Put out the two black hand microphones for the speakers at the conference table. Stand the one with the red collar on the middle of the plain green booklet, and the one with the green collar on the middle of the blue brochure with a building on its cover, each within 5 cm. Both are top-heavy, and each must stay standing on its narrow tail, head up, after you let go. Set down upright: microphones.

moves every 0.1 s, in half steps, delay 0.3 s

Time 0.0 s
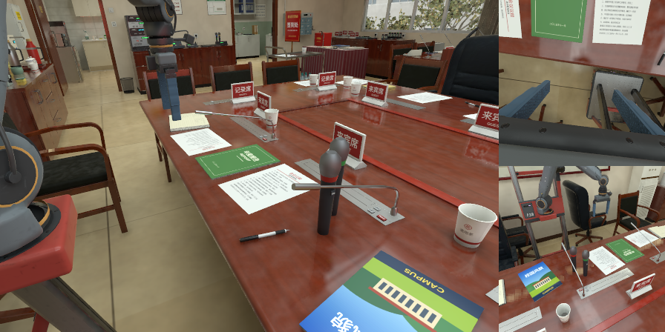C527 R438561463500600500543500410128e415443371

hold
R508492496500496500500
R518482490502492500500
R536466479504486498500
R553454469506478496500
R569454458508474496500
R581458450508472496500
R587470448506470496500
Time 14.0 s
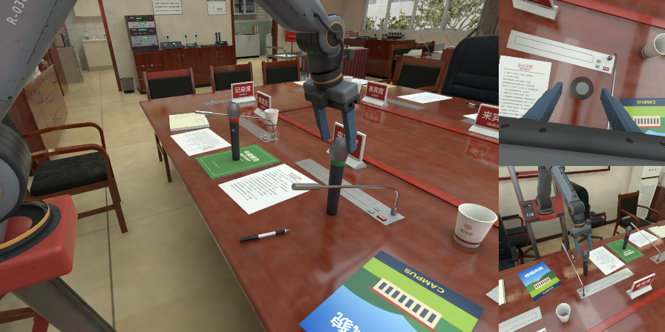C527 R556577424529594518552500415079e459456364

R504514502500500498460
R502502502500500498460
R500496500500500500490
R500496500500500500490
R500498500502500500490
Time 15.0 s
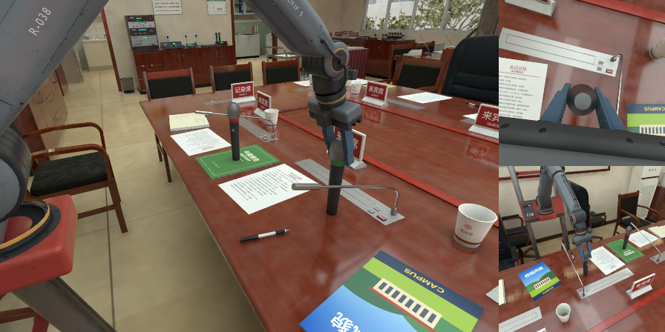C527 R559585425529594518552500415047e464460367

hold
hold
R500496500
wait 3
R500480500500502500500
R500460500500504500500
R500434500500508500500
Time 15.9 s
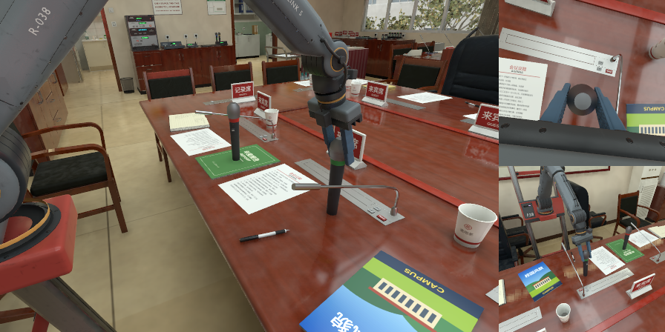C527 R559585425529594518552500415047e464460367

R500416500500510500500
R500400498500512500500
R502396496500512500500
R502394492500512500500
R502394482500512500500
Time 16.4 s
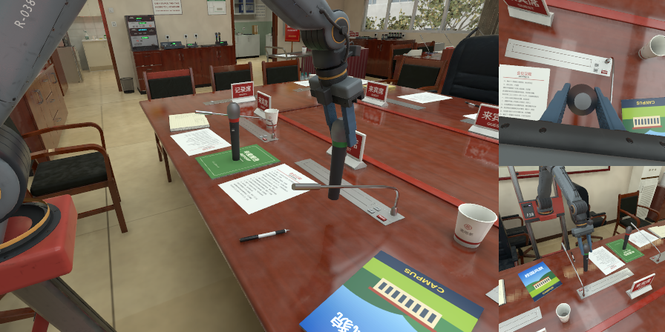C527 R559566425530594516546500411047e457454364

R505402464500512500500
R507412444500514500500
R508430424500514500500
R506448410500512500500
R508470400500512500500
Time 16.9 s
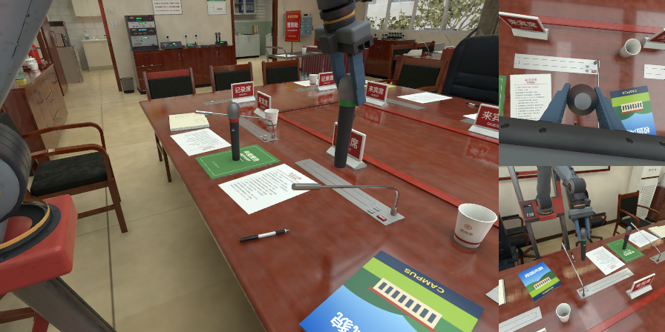C527 R560539417532594512535500406047e449448357

R510484396498512500500
R509494392498514500500
R509496392500514500500
R507498394500512500500
R507500394498512500500
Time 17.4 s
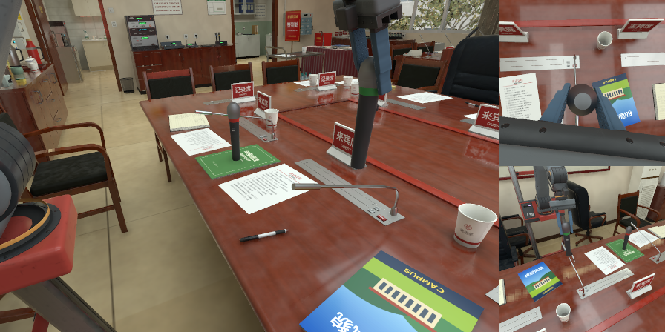C527 R562532390533594508523501403047e443443346

R507502394498514500500
R507506394498514500500
R510518396498514500500
R508534404498512500500
R506556416498510500500
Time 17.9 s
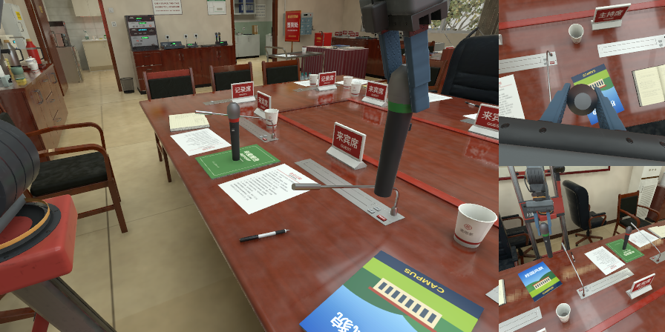C527 R564532361534594504511501401047e440441338

R504572430500506500500
R505588452
R501596470
R500602486
R498602496
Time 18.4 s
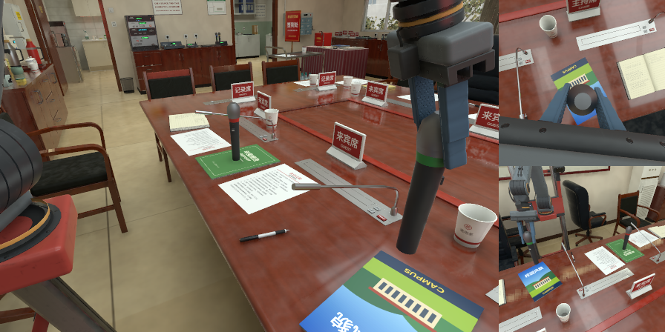C527 R566549340534594502504501400047e445443334

R498596502
R498582502
R498560500
R498540500
R498516500
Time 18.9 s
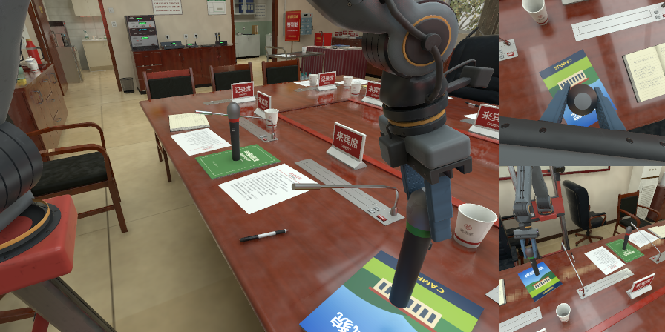C527 R566576338534594502504500400047e456448334

hold
R500498500
hold
hold
hold
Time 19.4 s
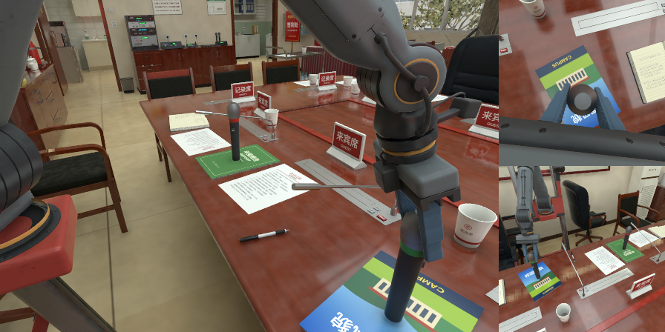C527 R566581338534594502504500400047e459450334

R500500500
R500504500
R500506500
R500506502
R500506502
R500506500
R498504498
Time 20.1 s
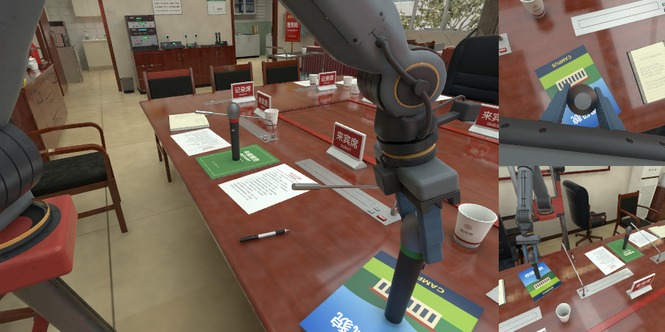C527 R566583338534594502504501400047e460450334

R500498500
hold
hold
hold
hold
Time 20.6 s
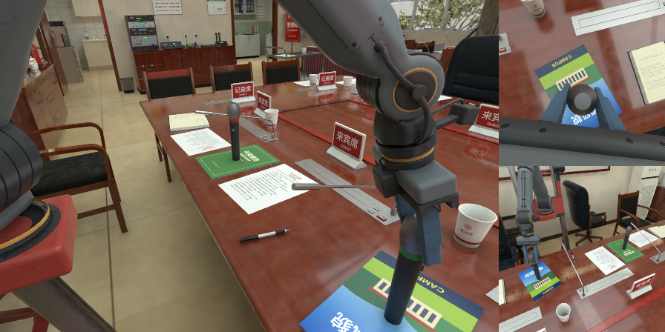C527 R566584338534594502504501400047e460451334

hold
R498500500500500500540
R498500500500500500540
R500500500500500500540
R500500500500500500540
R500500500500500500540
R500500500500500500532
hold
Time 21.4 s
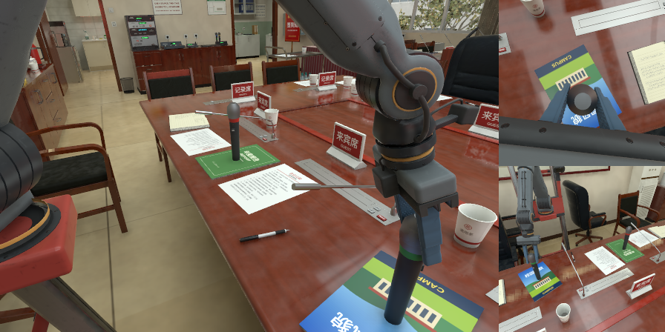C527 R566584338534594502504500400058e460451334

hold
R496492500
R492478498
R484456498500500500506
R476434499
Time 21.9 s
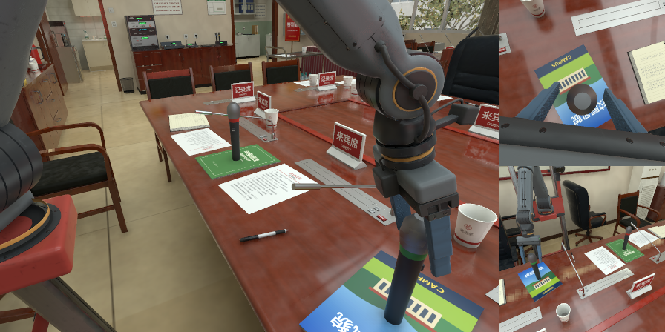C527 R566583338534594502504500400090e460450334

R470418499500500500505
R468408499
R470406499500500502504
R474412499
R480426500
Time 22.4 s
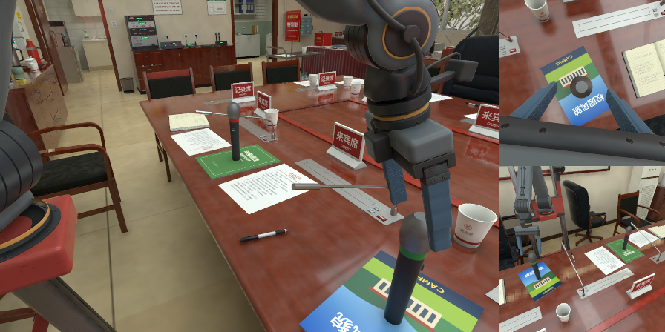C527 R559564338535594502504500400101e445443333

R486448500
R492472500
R498488500
hold
hold
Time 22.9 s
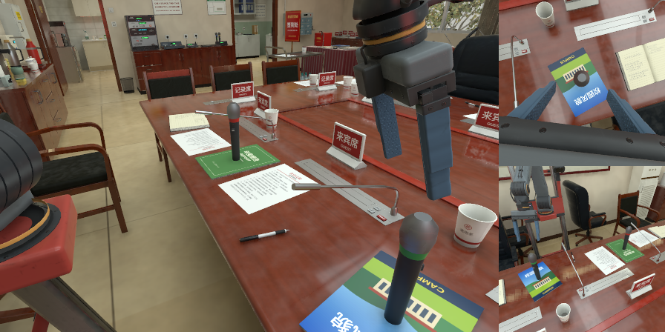C527 R554547337534594502504500400105e434439333

hold
hold
hold
R500502500
hold
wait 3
